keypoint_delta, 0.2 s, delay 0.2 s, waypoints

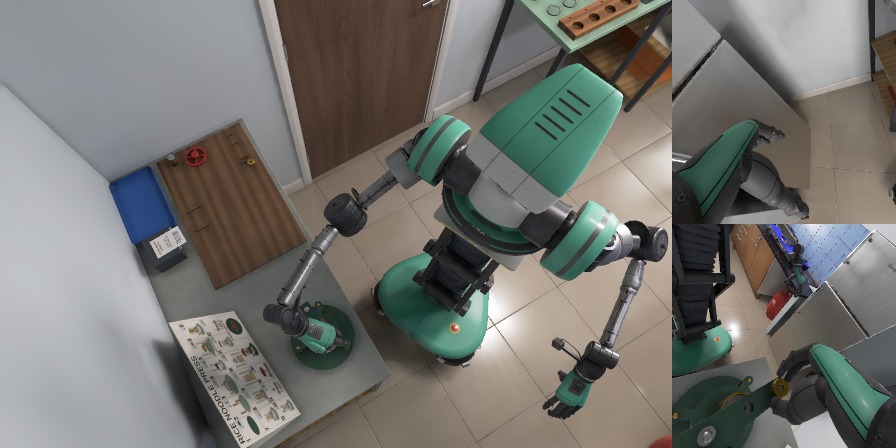R -101 1327 213, 0 100 0, 94 0 -33, 30, tips 15 24 124, 24 70 125, 6 69 125, -10 40 66, -22 39 60. L 571 1489 70, 0 100 2, 49 -2 87, 96, tips 15 12 123, 21 -101 126, 4 -106 126, -13 -107 122, -28 -104 102. Base. Camera 1609, -5 92 39, 100 5 0

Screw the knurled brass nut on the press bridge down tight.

R500500500523500495477500505t501514497i499493499m500494498r500500497l501500497 L500499501498501499498500499t500500500i500496499m500500500l500500500 B500500500
